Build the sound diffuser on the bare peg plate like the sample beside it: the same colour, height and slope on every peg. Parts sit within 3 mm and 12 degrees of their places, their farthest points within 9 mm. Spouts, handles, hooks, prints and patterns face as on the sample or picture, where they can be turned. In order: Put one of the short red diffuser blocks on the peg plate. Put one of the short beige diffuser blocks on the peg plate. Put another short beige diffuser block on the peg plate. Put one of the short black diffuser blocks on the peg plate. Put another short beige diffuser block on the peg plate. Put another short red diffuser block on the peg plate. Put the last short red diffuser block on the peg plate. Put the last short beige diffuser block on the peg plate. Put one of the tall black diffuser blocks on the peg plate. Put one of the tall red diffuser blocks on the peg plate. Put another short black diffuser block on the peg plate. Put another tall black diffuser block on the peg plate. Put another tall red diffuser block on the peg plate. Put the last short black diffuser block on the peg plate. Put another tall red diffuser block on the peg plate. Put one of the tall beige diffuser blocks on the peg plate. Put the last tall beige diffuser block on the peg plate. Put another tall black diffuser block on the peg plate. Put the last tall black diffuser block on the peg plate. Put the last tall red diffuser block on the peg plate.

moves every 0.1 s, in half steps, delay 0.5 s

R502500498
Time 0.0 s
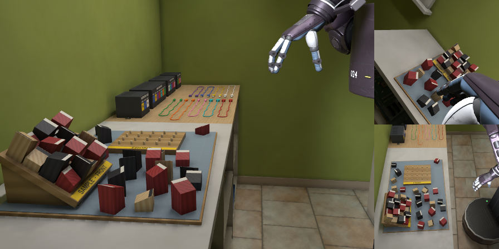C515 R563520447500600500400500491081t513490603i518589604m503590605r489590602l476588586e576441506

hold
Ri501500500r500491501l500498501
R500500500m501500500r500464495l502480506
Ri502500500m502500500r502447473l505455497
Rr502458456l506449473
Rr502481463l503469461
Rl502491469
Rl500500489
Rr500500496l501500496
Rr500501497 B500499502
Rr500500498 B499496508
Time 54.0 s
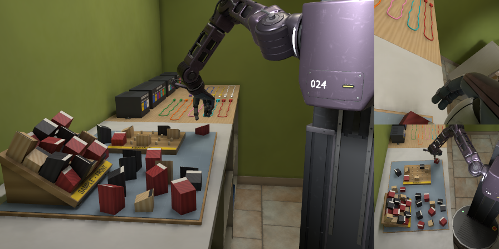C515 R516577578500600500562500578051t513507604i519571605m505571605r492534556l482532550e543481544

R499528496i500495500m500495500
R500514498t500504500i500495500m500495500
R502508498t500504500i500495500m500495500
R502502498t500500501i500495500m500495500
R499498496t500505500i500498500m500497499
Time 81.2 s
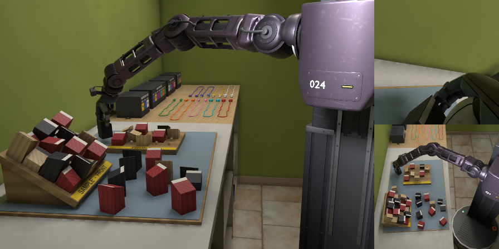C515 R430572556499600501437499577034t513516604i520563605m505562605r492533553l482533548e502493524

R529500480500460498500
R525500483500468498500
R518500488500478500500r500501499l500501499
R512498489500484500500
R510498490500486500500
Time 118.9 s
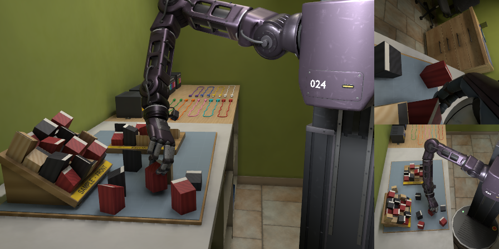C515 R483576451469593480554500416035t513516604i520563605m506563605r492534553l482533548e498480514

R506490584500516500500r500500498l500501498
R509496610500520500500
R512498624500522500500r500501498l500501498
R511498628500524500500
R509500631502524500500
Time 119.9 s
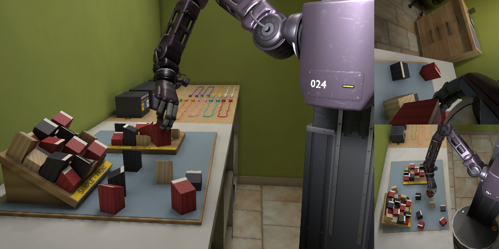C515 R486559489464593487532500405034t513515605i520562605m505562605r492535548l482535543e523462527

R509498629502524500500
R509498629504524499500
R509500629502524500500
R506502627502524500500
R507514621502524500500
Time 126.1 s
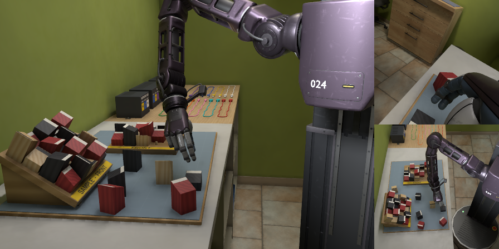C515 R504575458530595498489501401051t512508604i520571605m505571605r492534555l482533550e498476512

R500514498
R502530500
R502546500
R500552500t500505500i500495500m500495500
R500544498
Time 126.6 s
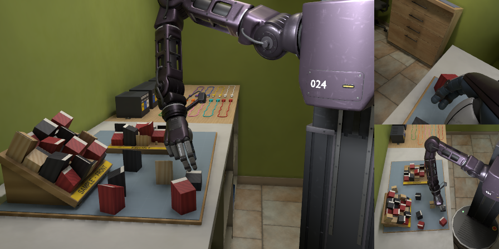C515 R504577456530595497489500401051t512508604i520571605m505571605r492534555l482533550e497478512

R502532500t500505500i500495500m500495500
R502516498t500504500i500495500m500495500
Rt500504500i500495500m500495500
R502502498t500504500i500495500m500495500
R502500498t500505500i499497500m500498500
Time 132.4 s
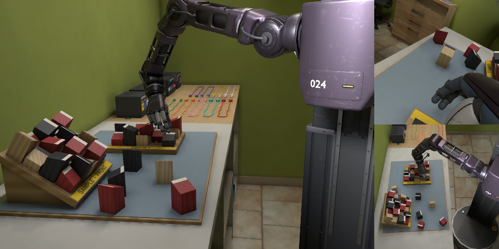C515 R486573526530595497490500401052t513507604i520571605m506571605r492534554l482534549e503480520

R523500363496474511500
R521500364496474511500e479494463
R521498364496472511500
R521500364496472511500
R519500364494474511500
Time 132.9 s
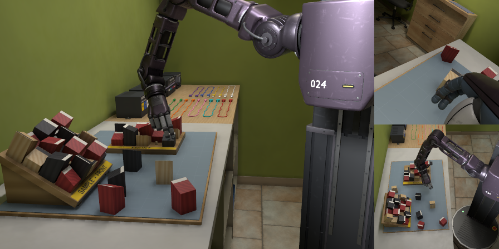C515 R490572496521598503510501401052t513507604i520571605m506571605r492533556l482533550e503469514

R519500366494474511500
R519498364492474512500
R518500372494476511500
R516500383494478509500
R514500412493484505500
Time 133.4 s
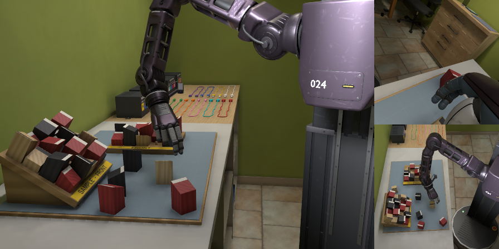C515 R494572464511599505533501406052t513507604i520571605m506571605r492533556l482533550e496469502

R509500441494490503500
R503500473
hold
R500498498498500500500
hold
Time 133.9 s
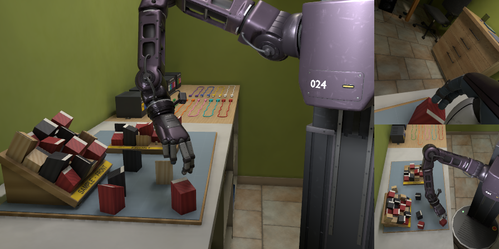C515 R498572433501600502552501415052t513507604i520571605m506571605r492533556l482533550e489471482

hold
R504512501
R506524501498500502500
R504536501
R502540502t500505500i500495500m500495500
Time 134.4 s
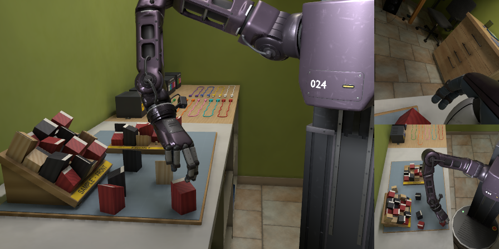C515 R498572428500600500555500416052t513507604i520571605m506571605r492533556l482533550e488472480

R502536500
R502524500t500505500i500495500m500495500
R502512500t500504500i500495500m500495500
R502506500t500504500i500495500m500495500
Rt500504500i500495500m500495500
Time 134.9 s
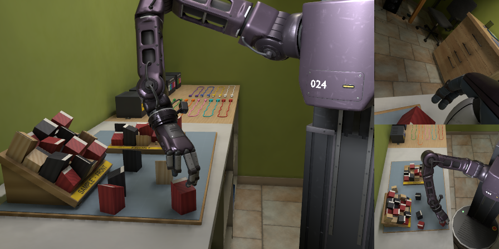C515 R499577428500600500555500416051t513507604i520571605m506571605r492533556l482533550e486478480

R502498500t500505500i500498500m500498500
R502486500t501517497i499493499m499493498r500500498l500500498
R500470502t502528492i499487497m499488496
R498442513500508500500t503531490i499485496m499486495r500500497
R495420529500518500500t503531489i499482495m500483494l501500498
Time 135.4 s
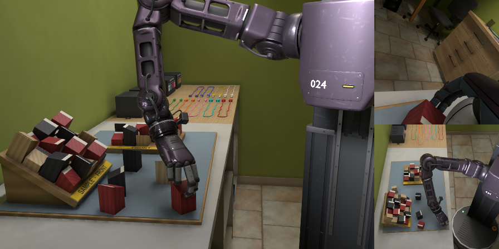C515 R499582428500600499555500416038t513513605i520564606m506564605r492533556l482533550e485482480

R489410559500538500500r500500498
R484418585500554500500r500500498l501500498
R484444589500556498500r500500498l500500498
R487472578502548498500
R486490566502544500500r500500498l500500498
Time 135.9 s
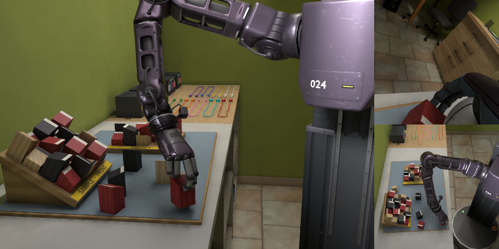C515 R498574429500600499552500415034t513516604i520563605m505563605r492533553l482533548e489472484

R485494562502542500500
R486496564502542500500
R486498564502540500500r500501499l500501499
R486500564502542500500
R484500566502544500500
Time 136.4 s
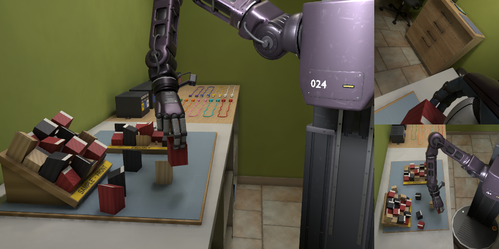C515 R494560449500600499512499401034t513516604i521562605m506562605r492533550l482533545e503462507

R480500587502556500500r499501499l500501499
R475500611502570502500
R473500625500580500500
R472500630500582500500
R470500630502584500500r500501499
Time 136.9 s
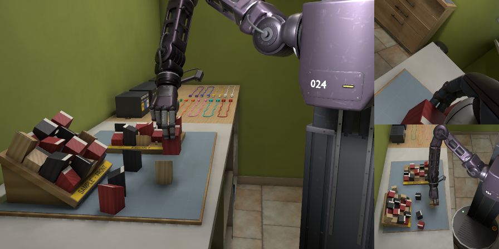C515 R491560465500600499476499403034t513516604i521562605m506562605r492534548l482534544e515462521

R469500626502582500500
R469500626502582500500
R470498628502582500500
R470498620502578500500
R474498607502570500500
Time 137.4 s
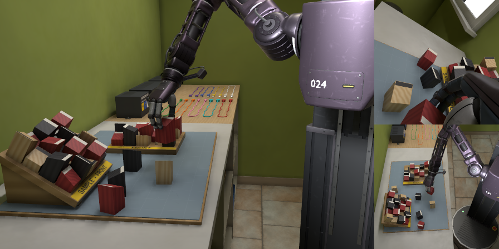C515 R484560495500600499422499437034t513516604i521562605m506562605r491535547l482535543e536466536

R479498581502554500500
R486496552502534500500
R492498524502516500500
hold
R500498498502502502500
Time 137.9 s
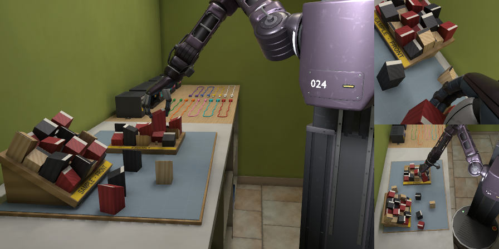C515 R478560522500600498400500492034t513516604i521562605m506562605r492535547l482535543e547470541

Rt504531489r500501500
hold
hold
hold
hold
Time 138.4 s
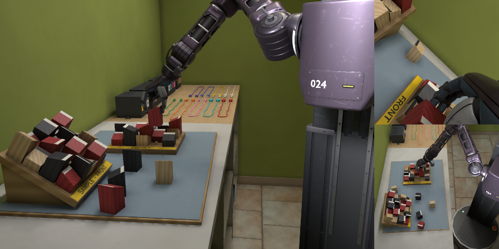C515 R476560532500600499401500514034t513516604i521562605m506562605r492535547l482535543e547470541

R499498496
hold
hold
R499500496
hold
hold
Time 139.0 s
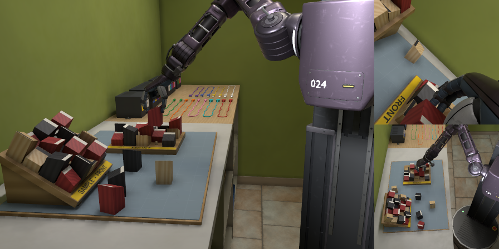C515 R476560532499600500401499514034t514516604i521562605m506562605r492536547l482535543e547471541

R499514496502498500500
R499528496504496499500
R499536496
R499536496
R502534498
R502532498
R502528498
R500526498
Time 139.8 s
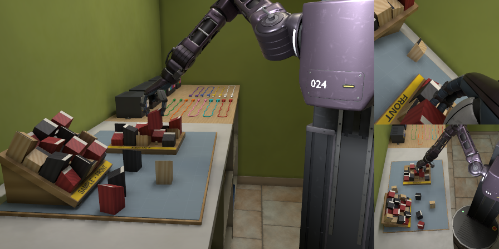C515 R475565532500600501401500512034t514516604i521562605m506562605r492536547l482535543e546475543

R500524500
R502524498
R502522498
R502522498
R500526498
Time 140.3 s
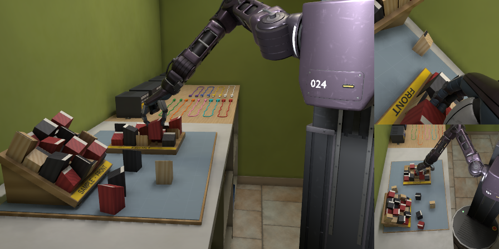C515 R476573532500600501401500513034t514516604i521562605m506562605r492536547l482535543e546483546

R500528498
hold
hold
R501512496
hold
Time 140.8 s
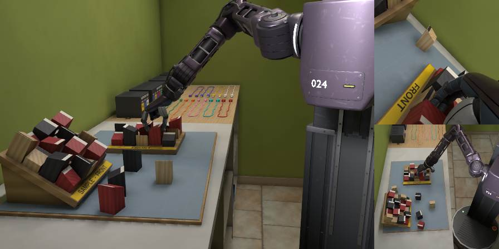C515 R476577532499600501401499513034t514515604i521562605m506562605r492536547l482535543e545488547

hold
R502508498500502498500t501517497i498492499m499492498
R499504496t500500501i500499500m500499500
R499502496t500498500i500502500m500502500
Rt500497500i501504500m500504500
R502496498t500492499i500510500m500510500r500500501l500500501
R501494496i500511500m500507500r500500503l501498502
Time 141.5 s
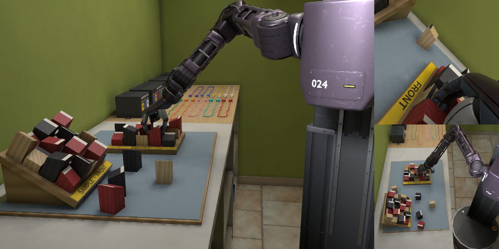C515 R476579532499600501401499513034t514515604i520562605m506562604r492536547l482535543e545490547

R499482496t500496500r500499503l500498504
R501468496502498500500t500501500i500501500r500498505l500499503
R503446485500490500500r500499503
R506434468500480500500i500498500l500501503
R511442439500458500500r500500502
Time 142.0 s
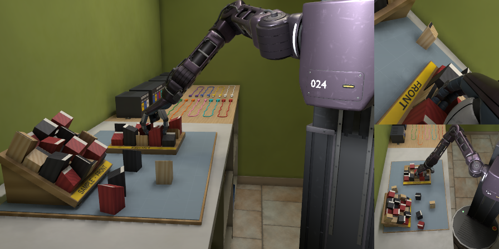C515 R475578532500600501401500513051t513507604i520570605m506570605r492536548l482534544e545489547

R515464409500438500500l500500501
R519484386498420498500l500500501
R520496374498412498500r500500501
R523500367498408498500
R523502367498408500500
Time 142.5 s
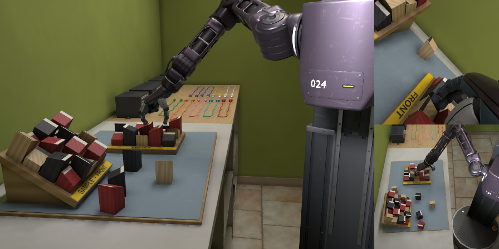C515 R477566524500600502400500494051t513507604i520571605m506571605r492535553l482534549e545477543

R525500367498406500500r500499501
R524504369500406500500
R523518375500412498500l501499501
R521532386500422498500
R514536416498442498500
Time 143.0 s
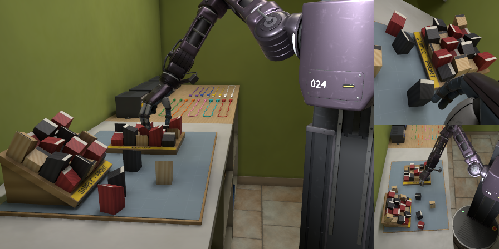C515 R481565497500600501425500434051t513507604i520571605m506571605r492534555l482534549e532469536

R510530445498462500500
R505518475498482500500
hold
R502500498
hold
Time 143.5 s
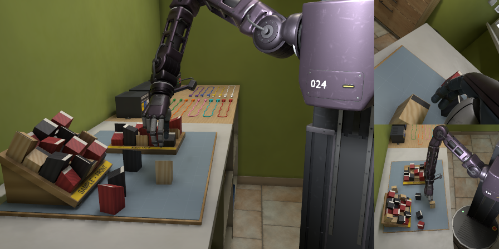C515 R486570468501600500487501401051t513507604i520571605m506571605r492533556l482533550e509470521

hold
hold
hold
R500500500
hold
hold
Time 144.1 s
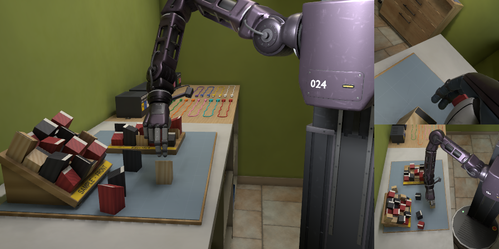C515 R486572466500600500492500400051t513507604i520571605m506571605r492533556l482533550e506472519

R502498500
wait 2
R502512498
R502526498500498500500
R502540500
R502542500t499506500i500494500m499496500
R502536498
R502524498t500505500i500495500m500496500
R500512498t500505500i500495500m500496500
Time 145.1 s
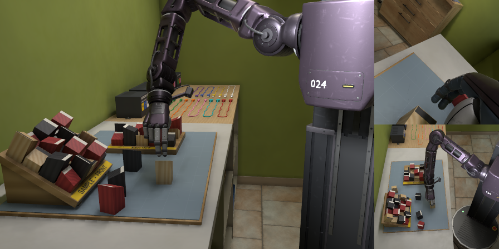C515 R486573466500600500492500400051t513507604i520571605m506571605r492533556l482533550e505474519

R502506498i500495500m500496500
R502502498t500500501i500498500m500496500
R502500500t500499500i499501500m500499500
R500486500t501512498i499495499m500497499r500500499l500500499
R500466500t502525494i499489498m500492498r500500497l500500498
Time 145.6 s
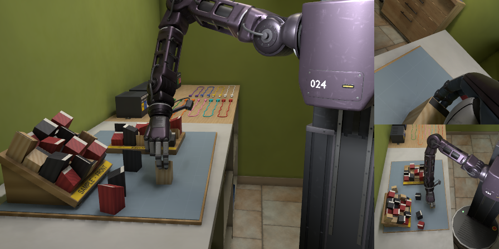C515 R486581467501600500493500400041t513513604i520565605m505567605r492533556l482533550e502482521

R497436507500504502500t503532490i499484497m500487496
R493414518500510502500t503529491m499486496l501500498
R484406546500524500500t503530490i498482496m499484495r500500498l501500498
R474416576500536498500r500500498
R461444603500548500500r500500498l500500498e568456528
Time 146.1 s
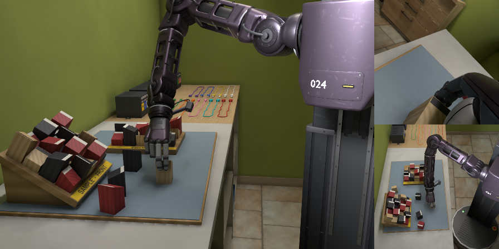C515 R486580467500600500493500400036t513515604i520563605m505564605r492533555l482533550e503479520

R454472619500556500500e557484534
R451492626500560500500m500486496r500500498l500500498e543502534
R449498628502560500500e532508526
R449498628502560500500
R451498626502558500500r500501498l500501499
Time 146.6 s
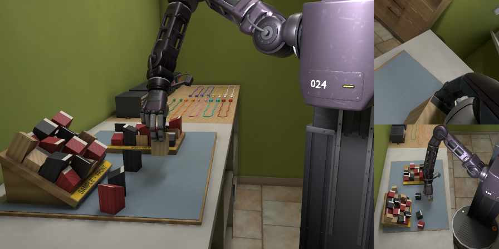C515 R482561478500600500475500403034t512516604i520562605m505563605r492533551l483533547e517461522

R451500628502560500500
R451500628502560500500
R449500626502560500500
R449500626502560502500
R449500626502562502500r499501499l500501499
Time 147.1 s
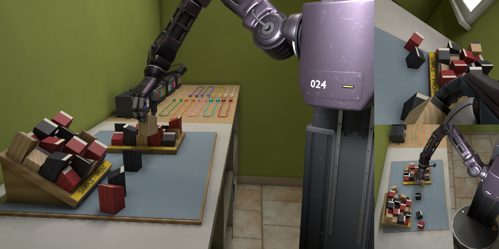C515 R471559509500600499432499427034t512516604i520562605m506563605r492533549l482533545e525463529

R451502626502560500500
R452512619502558500500
R456526608502552500500
R466536578502540502500t504531490r500501500
R479536549502526502500
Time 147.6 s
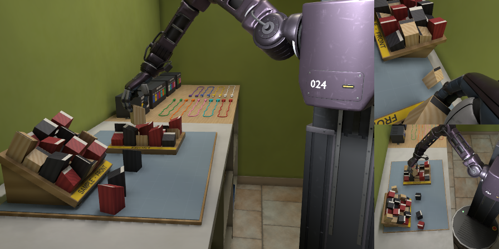C515 R459559540500600499405500469034t512516604i520562605m506563605r492534548l482534544e521468530

R490526522
R497512507502504500500
hold
hold
hold
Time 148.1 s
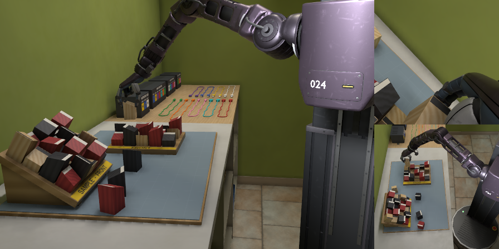C515 R449564566500600499401500510034t512516604i520562605m506563605r491535547l482535543e511482529

hold
R499500496500504502500
R500504498500506502500
R500514498500506502500
R502526498
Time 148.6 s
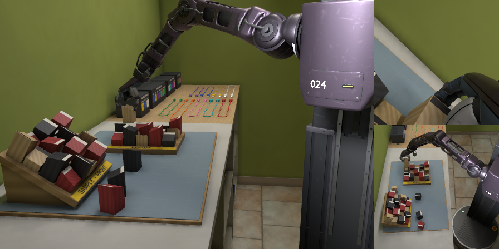C515 R448566569500600500401500514034t513516604i520562605m506563605r491536547l482535543e510484529

R501534496
R503534493
R503530493
R503524495
R502520498
R502520498
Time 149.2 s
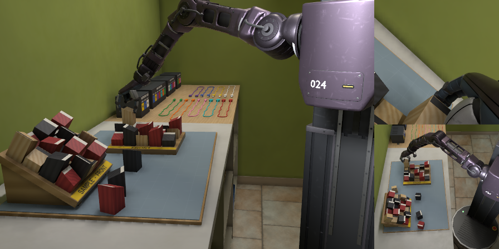C515 R448570569499600500401499517034t513516604i520562605m506563605r491536547l482535543e510487530

R502526498
R499528496
R499524496
hold
hold
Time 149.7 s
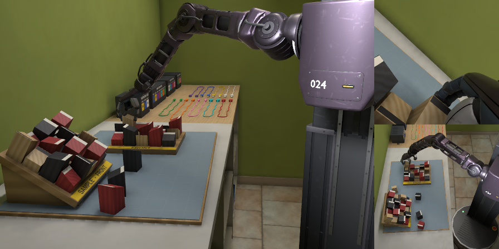C515 R448576568499600500401499517034t513516604i520562605m506563605r491536547l482535543e509491530

hold
R501510496t502517496i499492498m499493498
R501506496t500501500i500500501m500499500
R502502498t500498500i500502500m500502500
R502498498t500496500i500504500m500504500
